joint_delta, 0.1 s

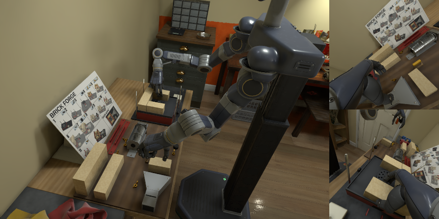R joints 39 48 -54 60 75 -99 -77, 475 -210 107, -22 -1 -98, 0 100 -1, 43, tips 16 17 124, 23 75 125, 5 75 125, -10 43 55, -22 42 51. L joints -8 23 63 118 11 -107 -52, 380 378 194, 0 0 -100, -100 2 0, 65, tips 15 -7 124, 23 -87 125, 6 -87 125, -10 -40 66, -21 -39 60. Torso joints 668. Base. Camera 276 930 832, 12 -80 -59, -98 -20 8

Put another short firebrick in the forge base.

R500500499498499501498486t501524494i498487498m500488497r500500500l500500500 L500501499500499500500501t500500500i500500500m500500500r500500500l500500500 B500500500
